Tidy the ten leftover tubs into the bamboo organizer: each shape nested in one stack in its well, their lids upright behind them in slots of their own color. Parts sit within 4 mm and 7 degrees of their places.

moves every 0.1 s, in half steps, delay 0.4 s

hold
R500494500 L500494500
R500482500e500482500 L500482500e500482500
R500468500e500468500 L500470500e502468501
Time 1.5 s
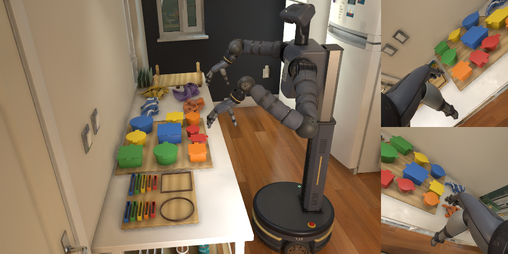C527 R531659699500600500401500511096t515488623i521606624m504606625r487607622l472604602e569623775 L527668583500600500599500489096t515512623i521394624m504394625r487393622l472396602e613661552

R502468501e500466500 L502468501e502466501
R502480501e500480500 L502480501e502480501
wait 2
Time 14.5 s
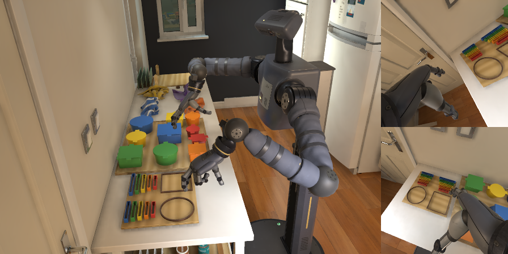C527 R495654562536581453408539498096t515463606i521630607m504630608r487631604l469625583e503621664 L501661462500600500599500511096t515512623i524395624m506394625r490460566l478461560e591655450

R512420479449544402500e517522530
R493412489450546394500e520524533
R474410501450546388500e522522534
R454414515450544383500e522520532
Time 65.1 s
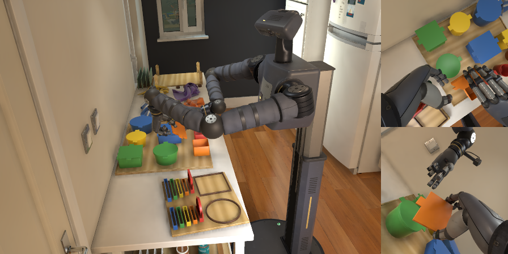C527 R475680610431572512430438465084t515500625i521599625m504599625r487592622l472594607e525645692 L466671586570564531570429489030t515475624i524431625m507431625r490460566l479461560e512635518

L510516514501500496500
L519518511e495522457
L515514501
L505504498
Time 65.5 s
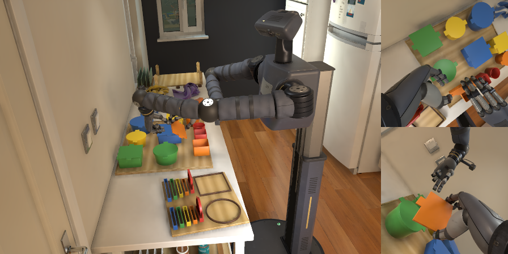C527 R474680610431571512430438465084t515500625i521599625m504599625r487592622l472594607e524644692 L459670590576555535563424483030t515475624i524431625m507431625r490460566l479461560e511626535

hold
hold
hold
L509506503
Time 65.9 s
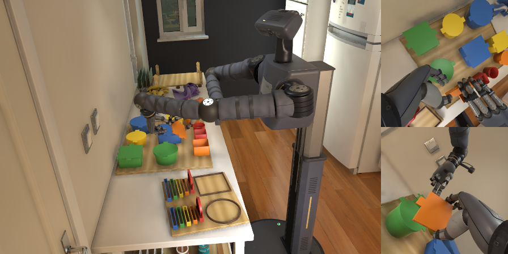C527 R475680609431572512430438465084t515500625i521599625m504599625r487592622l472594607e524644692 L461673593577554535562423482030t515475624i524431625m507431625r490460566l479461560e511628534

L521514508e499510470
L526518510e499508463
L528518510e497502467
L526516510e499506474
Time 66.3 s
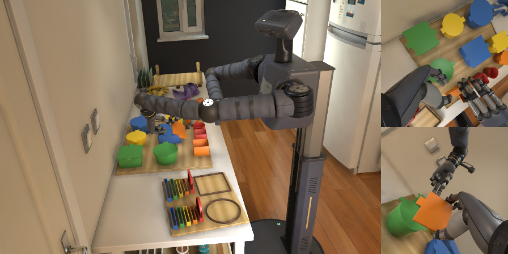C527 R475680610431572512430438465084t515500625i521599625m504599625r487592622l472594607e524644692 L461673593577554535562423483030t515475624i524431625m507431625r490460566l479461560e511628534

L519512507
L511508506
L504502501
hold
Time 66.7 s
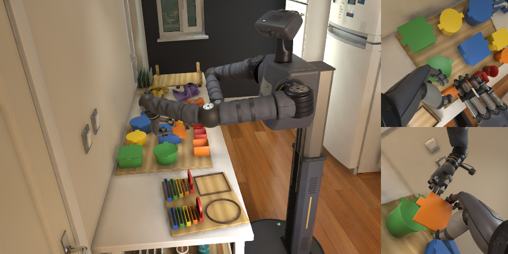C527 R475680609431572512430438465084t515500625i521599625m504599625r487592622l472594607e524644692 L466676595577554535562423483030t515476624i524431625m507431625r490460566l479461560e511630527

L501498498500502500500
L500500500t500495500i500503500m500504500
L500500500t500494500i500504500m500505500
Li500504500m500505500
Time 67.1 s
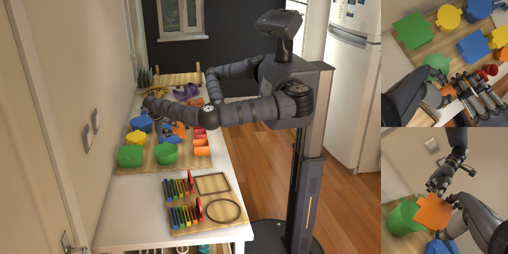C527 R475680609431572512430438465084t515500625i521599625m504599625r487592622l472594607e524644692 L469678596577554535562423483030t515475624i524431625m507431625r490460566l479461560e511631525

Lt500495500i500504500m500505500
Rt501547493i498468500m498483499r504497500 Lt500496500i500504500m500505500
Lt500496500i500504500m500505500
Lt500496500i500504500m500505500
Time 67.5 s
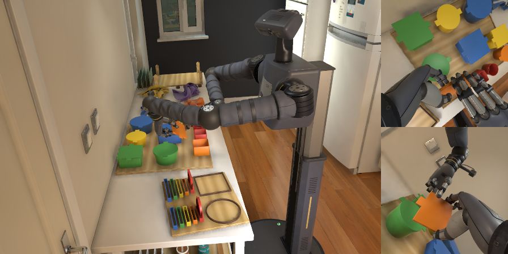C527 R475680610431572512430438465084t515500625i521599625m504599625r487592622l472594607e524644692 L469678596577554534562423482022t515471624i524434625m507435625r490460566l479461560e511631525

Lt500496500i500504500m500505500
Lt500495500i500504500m500505500
Lt500495500i500505500m500505500
Lt499495500i500505500m500505500
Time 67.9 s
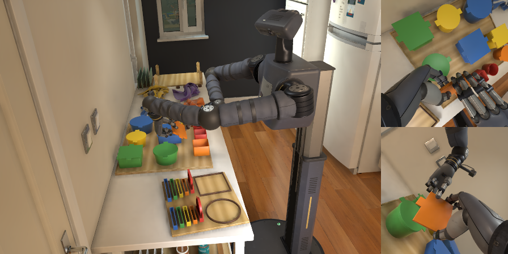C527 R475680609431572512430438465084t515500625i521598625m504599625r487592622l472594607e524644692 L469678596577554534562423482012t515466624i524438625m507441625r490460566l479461560e511631525

Lt499500500i500505500m500501500
Li500505500
Lt501489496i499503498m499506497
Lt503471488i497510495m498514493r500500498l500499498
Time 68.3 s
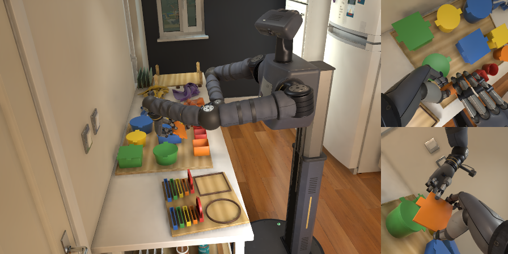C527 R475680609431572512430438465084t514500625i521598625m504599625r487592622l472594607e524644692 L469678596577554534562423482002t515462625i524443625m507446626r490460566l479461560e511631525

Lt506458477i495517491m498520488r500500497l501500497
Lt507456473i495520490m499522486
Rt503547493m499484500r503498500 Lm500522486r500500497l501499497
Li491518491r500500497l501500497
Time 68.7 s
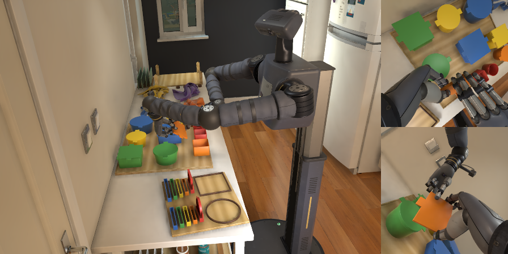C527 R475680609431572512430438465084t514500625i521598625m504599625r487592622l472594607e524644692 L469678596577554534562423482000t515461625i524447625m506447626r490460566l479461560e511631525

Li493519490
Lr500500497l500500498
hold
hold
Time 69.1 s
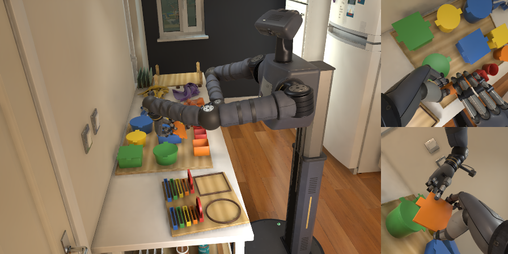C527 R475680610431572512430438465084t514500625i521598625m504599625r487592622l472594607e524644692 L469678596577554534562423482000t516459624i525448625m506448625r490460562l479460556e511631525

Lr499499498l500499498
hold
Rt504547493
Lr500499499l500499499
Rt503536497i498476501m499488500r502499500l500499501
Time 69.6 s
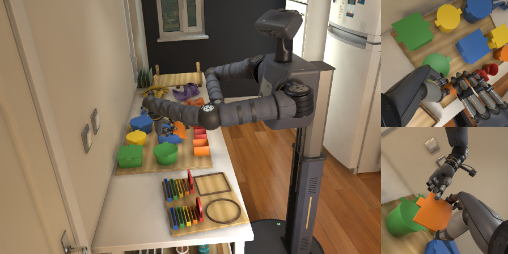C527 R475680609431572512429438465084t514500624i521598625m504599625r487592622l472594607e524644692 L469678596577554534562424482000t515459624i524447625m507448625r490459558l479460552e511631525

Rt500512501i499492501m500496500r501500500l500500501
Rt499499500i500501500m500501500r500501500l500501500 Lr500499499
Rt499498500i500502500m500502500r500503500l500502499
Rt499497500i500503500m500503500r501504500l500504498
Rt500497500i500503500m500504500r501505500l500505498
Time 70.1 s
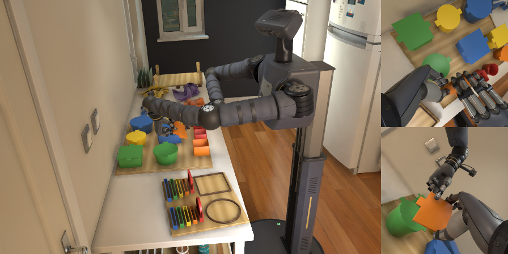C527 R475680609431572512429438465084t515499624i521598625m504599625r487592622l472594607e524644692 L469678596577554534562424482000t515459624i524447625m507448625r490458557l478459551e511631525

Rt500491498i500507498m500509498r501513499l500511495
Rt501492498i500507497m500507498r501514498l500508496
Ri500504499m500502500r501513498l500506497
Ri499500500r500505499l499505497
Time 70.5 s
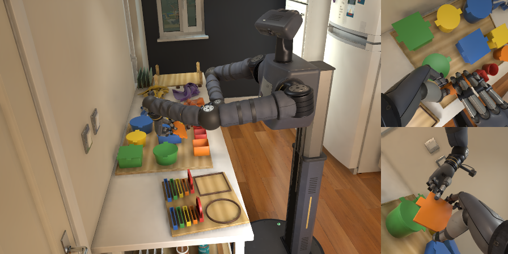C527 R475680610431572512429438465091t514496624i521602625m504602625r487594622l472594607e524644692 L469678596577554534562424482000t515459624i524447625m507448625r490458556l478459551e511631525

Ri500498501r500500501l499504498
Rt500499500r500498501
hold
hold
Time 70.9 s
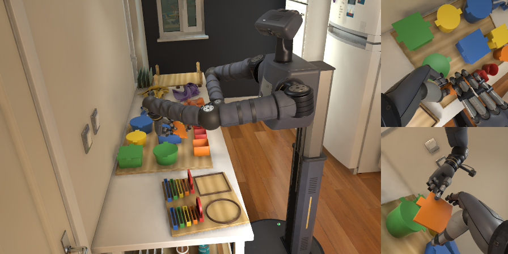C527 R475680609431572512430438465096t515488622i521609623m504609624r488610620l472603603e524644692 L469678596577554534562423482000t516459624i524447625m507448625r490458556l478459551e511631525

hold
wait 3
R504498500
R518482498
R532468499498502499500t500496498i500504497m500505497r500504497l500504497 L498500499
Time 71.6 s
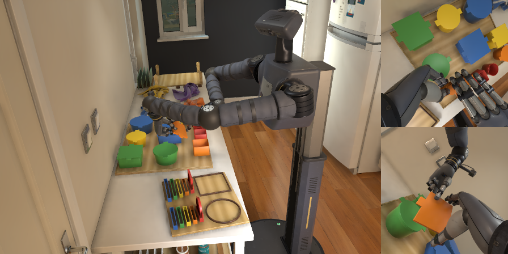C527 R475680609431572512430438465096t515487622i521607624m504607625r488608621l472606601e524644692 L469678596577554534562423482000t516459624i524447625m507448625r490458556l478459551e511631525

R530472516494512498500 L485510490497498503500
R519486535489524496500t500496498i500504498m500504498 L472518472493496506500
R505502549486530493500 L477522440489492511500
R495512554486532493500e511502511 L493520410486490516500
R493514553486532493500e511500511 L504520393484490520500
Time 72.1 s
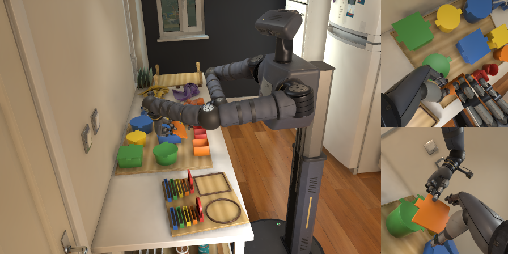C527 R478677609431572512429438466096t515486622i521607623m504608624r488609621l472606601e524644692 L469678596577554534562423482000t516459624i524447625m507448625r490458556l478459551e511631525

R493514553488534493500e513502511 L507518389484488520500e519490385
R492516557486534493500e515502512 L506518393482488519500
R490516560486534493500 L504518397483490517500
R492516561486532493500 L507518402484490515500
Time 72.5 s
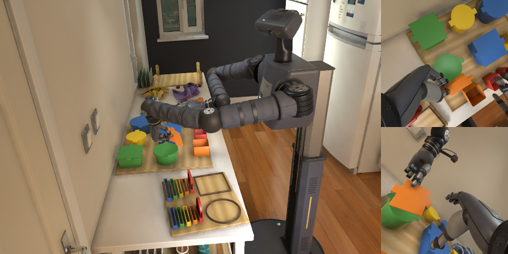C527 R480677620438576518421439487096t515482620i521611621m504612622r488612618l472610598e527645694 L465683584570563534568428491000t516459624i524447625m507448625r490458556l478459551e511632515

R492516557486532493500 L509516407487492512500
R492516557486534493500 L515514414493496508500
R492516557486534493500 L519514420497498503500e534498444
R491516559485532494500 L519514426e534496449
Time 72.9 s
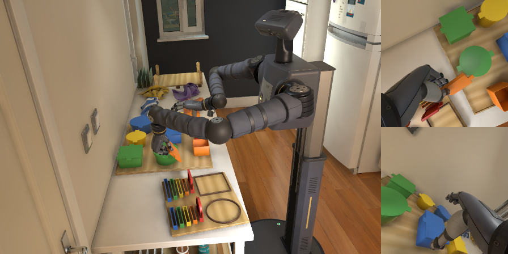C527 R479680632448582524418444514096t515482620i521611621m504612622r488612618l472610598e530645697 L465688560557576530578438506000t516459624i524447625m507448625r490458556l478459551e517630493

R491516559485532494500 L518512434
R491516559486532493500e514488514 L518508445
R491514559488534493500e509486510 L514506456
R491514559488534493500 L507504475
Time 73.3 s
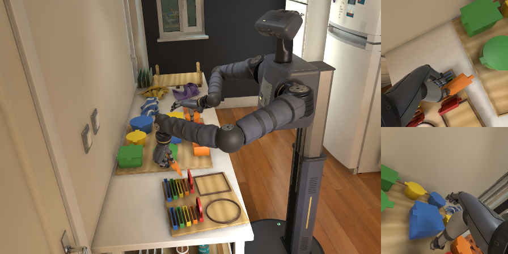C527 R477684645459588526422452540096t515482620i521611621m504612622r488612618l472610598e534645701 L468691541551582528582444514000t516459624i524447625m507448625r490458556l478459551e525630478

R491516559486532493500
R490518560484532492500 L500500500t505458474i495520489
R492518561486532493500
R493516559486532493500
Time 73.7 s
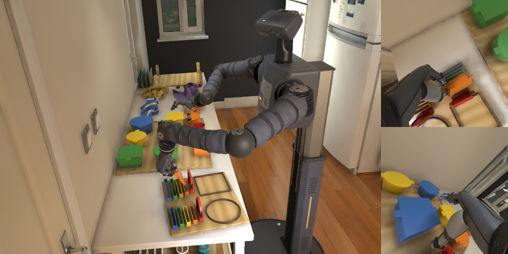C527 R476688658470592525433461563096t515482620i521611621m504612622r488612618l472610598e538642704 L472693529551582528582444514000t516459624i524447625m507448625r490458556l478459551e532629470

R493514559486534493500 L500500500
R491514559486534493500
R491516559486532493500
R492518561486532493500
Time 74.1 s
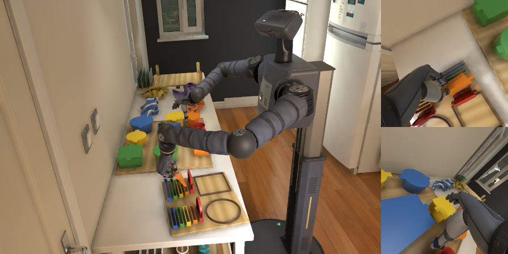C527 R474692670481596520449473582096t515482620i521611621m504612622r488612618l472610598e541641706 L472694528551581528582444514000t515459624i523447625m507448625r490458556l478459551e532630469

R492518561486532493500e502488505
R494516557487532495500e499492502
R493512553487530495500
R495512541489522494500
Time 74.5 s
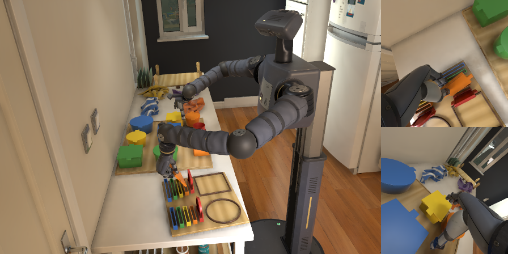C527 R472695683491599512470485594096t515482620i521611621m504612622r488612618l472610598e543640707 L472694528551581528582444514000t515459624i522447625m507448625r490458556l478459551e532630469

R498508529493514495500
R499504515496508499500
hold
R500498500
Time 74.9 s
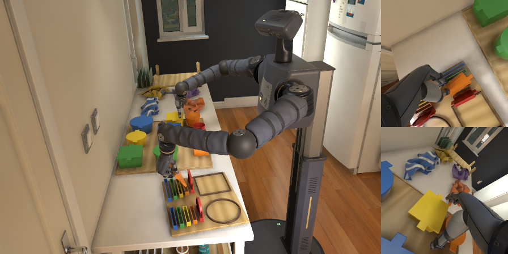C527 R471699695498600503493497600096t515482620i521611621m504612622r488612618l472610598e543639708 L472694528551581528582444514000t515459624i522447625m507448625r490458556l478459551e532630469

hold
R500502500 L500500500499502502500
R500514500 L502500501500508506500
R500526500 L503500499501512509500
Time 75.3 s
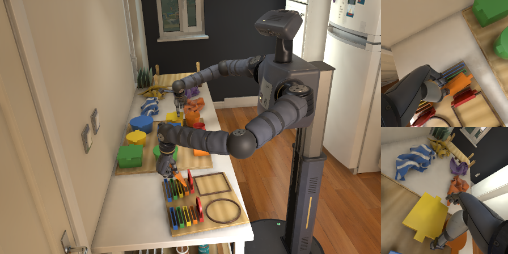C527 R471700699500600499500501600096t515482620i521611621m504612622r488612618l472610598e543639708 L472694528551581528582444514000t515459624i522447625m507448625r490458556l478459551e532630469

R500532500 L506506500502508507500
R500534500 L508512501
R501530498 L508516501
R500524500 L506514500
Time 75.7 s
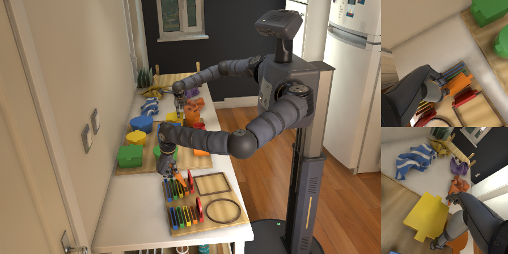C527 R471702699500600499500501600096t515482620i521611621m504612622r488612618l472610598e543639708 L472694528550583525584447510000t515459624i522447625m507448625r490458556l478459551e532630469

R500514500 L506512500
R500504500502500501500t500504502i500495503m500495502r500497502l500496503 L506510502
R500498500t500512504i500487504m500488503r500489503l501490506 L504506501
Rt500512504i500490503m500488503r500489503 L504504500
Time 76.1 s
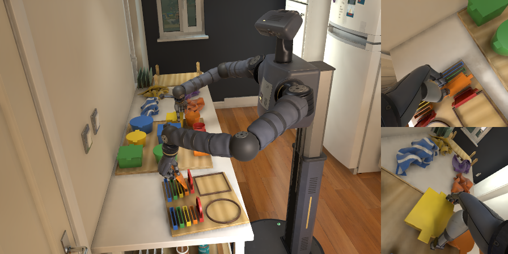C527 R470709699500600499500501600096t515482620i521611621m504612622r488612618l472610598e542642706 L473697528548584525585448508000t515459624i522447625m507448625r490458556l478459551e534631468

Rt501500500i500498500m500490501r500490502l501492505
Rt501512504i499492503m500503500r500497501l500499501
Rt501532506i499483505m500500501r499500500
Rt501551504i499474506m500494501r500495501
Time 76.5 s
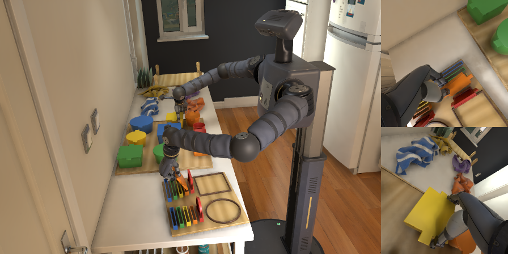C527 R470710700500600500500500600096t515483621i522609623m504604625r488606621l472603603e542643706 L474698528548584525585449508000t515459624i522447625m507448625r490458556l478459551e534632468

Rt501555502i499472506m500490501
Rt501551501i499471506r501491501
Ri499470506
Rm500490500
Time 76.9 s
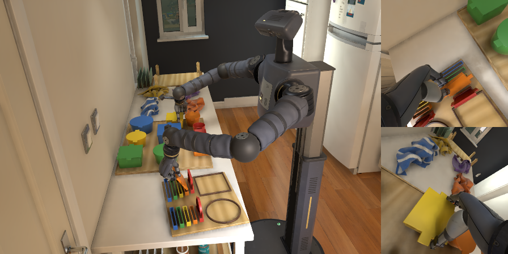C527 R470710699499600500500500600096t515484622i521608623m504602626r487602622l472600604e542643706 L474698528548584525585449508000t515459624i522447625m507448625r490458556l478459551e534632467

Rm500489500
Rm499488500r503497500 Lt504458474
Ri498469506m499487500r503504499
hold
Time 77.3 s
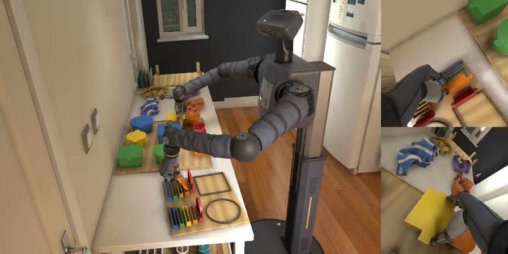C527 R470709699499600500500500600096t515487622i522608623m504602626r486602622l472601604e542642706 L474698528548584525586449508000t515459624i522447625m507448625r490458556l478459551e534632467

R499508504r503501500 L501504503499502497500
R489508507499494497500t502546501i498469506r503496501 L500502504499510497500
R481510512499490497500 L498498506500518500500
R482510515501492498500r504495501 L496498505499514508500
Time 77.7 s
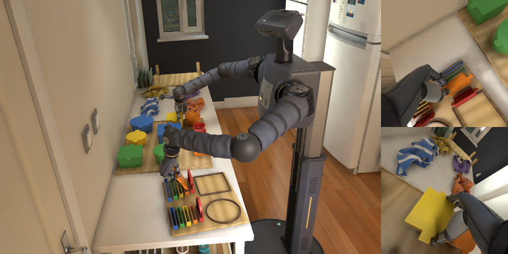C527 R470709699499600500500500600096t514489623i522608623m505603626r486600621l472601604e542642706 L474698528548584525586449508000t515459624i522447625m507448625r490458556l478459551e534632467

R492510516503496499500 L494500504496506516500
R498508510509498499500t504547501i497469506r504498500 L497502501494502521500
R500506506517500500500 L500500500495502526500
R500504504522500499500 L508498501496500528500
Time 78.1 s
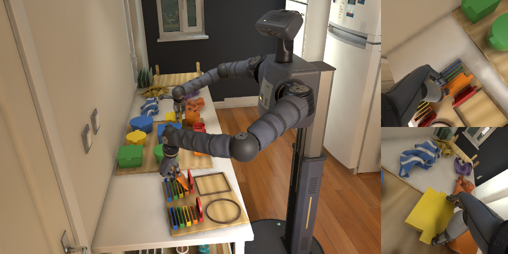C527 R468710701499600501496499600096t513489623i522608623m505603626r486599622l472601604e541643706 L474697528550584521586449501000t515459624i522447625m507448625r490458556l478459551e533632468

R500504504523500500500 L515496501497498531500
R501500503522500499500 L519496501496496533500e538496467
R499496502520502499500 L523498500496494533500
R500482500513502499500t504547501m498486501r504500500e489494496 L523498502496494528500
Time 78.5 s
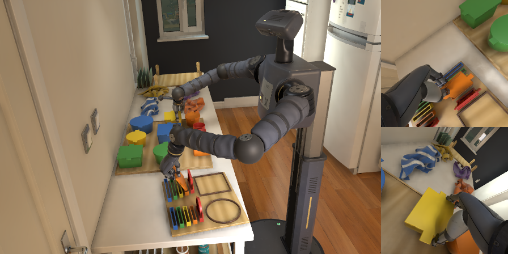C527 R467709702499600508495492600096t513488623i522608623m505603626r486599622l472601604e541643705 L474698528535592517593464501000t515459624i522446625m507448625r490458556l478459551e537632465

R500468500 L523500502495494524500
R500460500 L522504499492494521500
R501460498t502547501r504497500 L518504496490494515500
R501474498 L513502494490494505500t503459475
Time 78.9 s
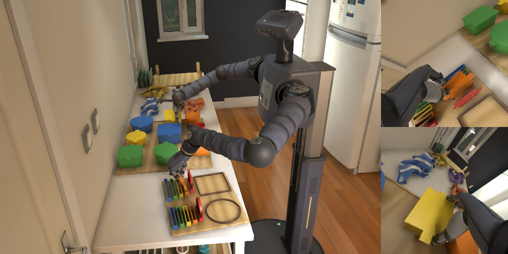C527 R467707701498598520495480598096t514488623i522608623m505603626r486599622l472601604e539645703 L478697528512598515599487505000t515459624i522446625m507448625r490458556l478459551e544631459

L506502496489494494500
Rr505501500 L500502504484498492500
L498504512478500492500i497520490m497522485
L498504516477498494500
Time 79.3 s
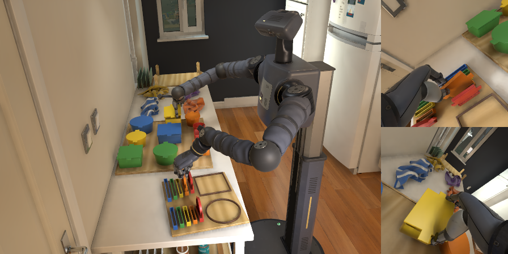C527 R468699701499598522495478597096t516488623i522608623m504604626r486599622l472601604e538642704 L482697528499600509600500509000t515459624i522446625m507448625r490458556l478459551e548634457

Rt501546501i496468506r505495501 L498504516481498495500
Rr505493501 L498506512488500498500
L500506506
Rm499486500r505497500 L501506503504500501500
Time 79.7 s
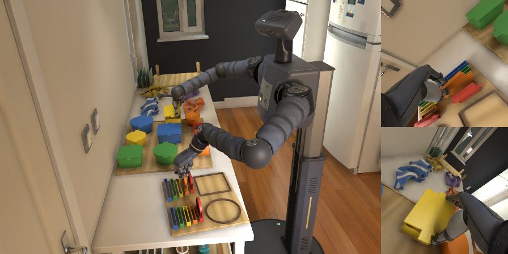C527 R467699702499598522495478597096t515489623i522608623m504604626r486600622l472601604e538641704 L482698529505600497599496512000t515459624i522447625m507448626r490458556l478459551e542634461

Rr505499500 L500504500508500501500
hold
L500500500502500501500
Rt500546501r505497500
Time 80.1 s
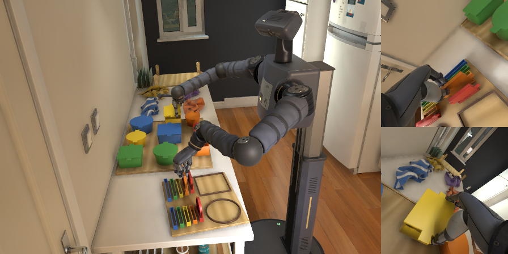C527 R467699702499598522495478597096t515489623i522608623m504603626r487597622l472601604e538641704 L482699531506599490599495512000t515459624i522447625m507448626r490458556l478459551e537634466

hold
hold
R499496478500494506500r506499500 L503504499503502497500
R499492457497486514500 L503508499505504493500e504494495
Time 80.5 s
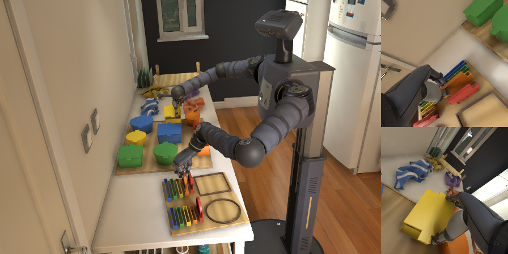C527 R467699701499598522495478597096t515488623i522608623m504603626r487599622l472601604e538641704 L482700531506600493599495512000t515459624i522446625m507448625r490458556l478459551e538635465

R500488438495480519500 L501508498505502491500e501492498
R499488427496478522500r506496500 L500506500503500493500
R498490420495476524500 L502506501
R498490420494474523500 L500504500t501468483i498515493m498518489
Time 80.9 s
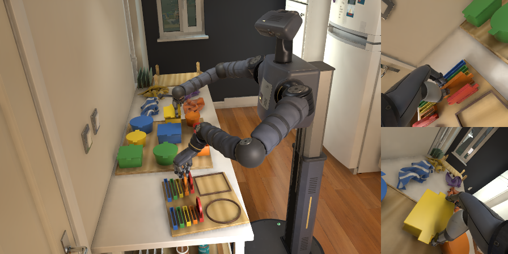C527 R467699698495598522493478597096t514488623i522608623m504603626r487599622l472601604e539641705 L482700531507600494599494511000t515459624i522446625m507448625r490458556l478459551e538635464

R497488422494474523500r506499500 Lt500488496i499505498m499506497
R497488422493476525500 L500504500t500501500i499499500m500499500
R497488422493476525500e497508497 L498504499t500501500i499498500m500498500
R497490422494474523500t502545501r506496500e492506493 L496504499t500502499i500496500m500496500
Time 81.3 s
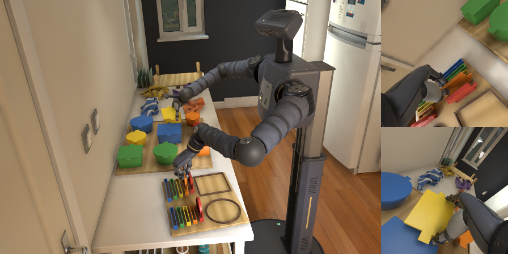C527 R466696682475596516480479596096t514488623i522608623m504603626r487598622l472601604e540642705 L482701531511599496599490511000t515459624i522447625m507448625r490458556l478459551e538634464

R495490421495474524500 Lt500503499i500495500m500496500
R495490421494476523500 Lt500507499i500492500m500492500r500500503l500500503
R497490422494476523500r506500500 Lt500506500i500495501m500494500r500501504l500501503
R496490424495476526500 L500498500t500503501i501499501m500496500r500500505l501502506
